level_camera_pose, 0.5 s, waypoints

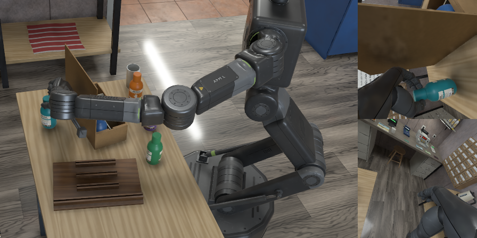R -69 735 1470, 0 100 0, -99 0 14, 96, tips 15 -12 123, 21 106 124, 4 106 125, -13 107 122, -28 104 102. L -255 1002 1092, -68 65 35, -46 0 -89, 23, tips 15 -28 124, 24 -65 125, 6 -65 125, -10 -40 62, -21 -39 56. Base. Camera 1117, 10 68 73, 99 -14 0
R483684617500600500401500514096t500500500i500500500m500500500r500500500l500500500 L436750523432565535454500411023t500500500i500500500m500500500r500500500l500500500 B500500500

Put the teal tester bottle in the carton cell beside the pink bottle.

R483684618 L433722526426564520472498404007t500484496i499507498m499507497r500500496l500499496
